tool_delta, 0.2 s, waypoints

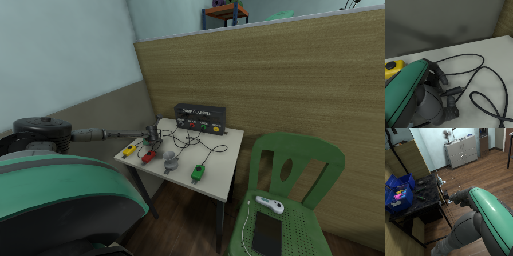R 585 44 -188, 69 59 43, 55 -4 -83, 96, tips 15 -12 123, 21 106 124, 4 106 125, -13 107 122, -28 104 102. L -262 486 640, 22 83 51, 92 0 -40, 13, tips 17 -27 107, 17 -67 108, 6 -43 74, -10 -40 66, -22 -39 60. Base. Head 42 27. Camera 499, -5 54 84, 100 10 0

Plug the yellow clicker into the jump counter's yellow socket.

R500500500 L499496509499500501497t500498500i500502500m500499499l501500500 B500500500
